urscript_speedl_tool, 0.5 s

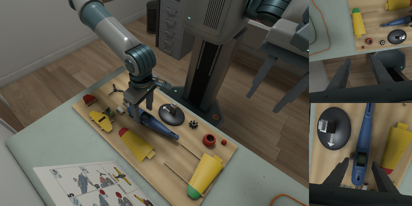R -33 575 397, 0 100 0, -60 0 -80, 66. L 269 322 268, 0 100 1, -74 0 67, 54. Base. Camera 1427, 2 79 62, 100 -2 0

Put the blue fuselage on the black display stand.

speedl(in_tool([0.000, 0.000, 0.012, 0.00, 0.00, 0.00]), a=5) # right
rq_move(124) # right
speedl(in_tool([0.000, 0.000, 0.000, 0.00, 0.00, 0.00]), a=5) # left
rq_move(147) # left
set_base([0.000, 0.000, 0.000])
